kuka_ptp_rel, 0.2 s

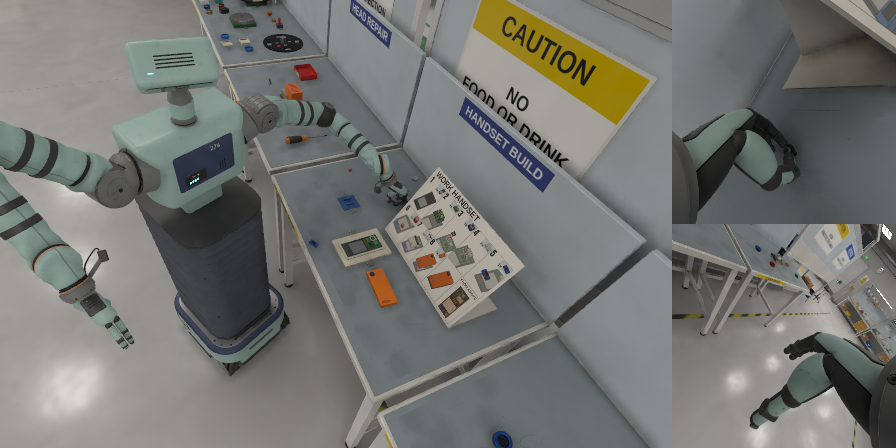R joints 20 147 -51 142 32 -5 98, 308 -412 209, 0 0 -100, 100 0 0, 81, tips 13 -10 103, 18 89 104, 3 90 105. L joints 3 70 -11 90 55 -62 74, 429 577 4, 0 0 -100, -78 -63 0, 4, tips 14 -26 91, 15 -49 92, 5 -37 58. Torso joints 270. Base. Camera 885 -397 1041, -40 52 -75, 73 67 8

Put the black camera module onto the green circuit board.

R: PTP_REL {A1 0.13, A2 0.04, A3 -0.18, A4 0.02, A5 -0.07, A6 0.09, A7 -0.05}
L: PTP_REL {A1 -1.10, A2 1.48, A3 1.24, A4 2.83, A5 0.97, A6 -2.05, A7 2.22}
L: GRIP(0.0)
L: SET_middle({middle_x 0.0, middle_y 0.0, middle_z -1.2})
